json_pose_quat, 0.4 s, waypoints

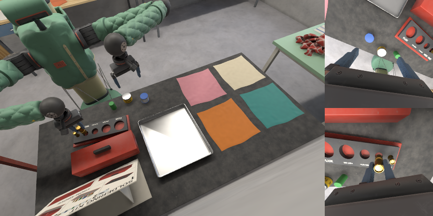R 691 -96 99, 0 0 -100, 0 -100 0, 25. L 678 248 229, 0 0 -100, 0 -100 0, 110. Base. Camera 1252 118 805, -48 25 -84, 57 82 -8
{"right": {"position": [0.691, -0.096, 0.099], "rotation": [0.000, 1.000, 0.000, -0.001], "gripper": 0.025}, "left": {"position": [0.678, 0.248, 0.229], "rotation": [0.000, 1.000, 0.000, -0.001], "gripper": 0.110}, "base": [0.000, 0.000, 0.000]}

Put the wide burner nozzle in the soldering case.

{"right": {"position": [0.691, -0.097, 0.097], "gripper": 0.021}}
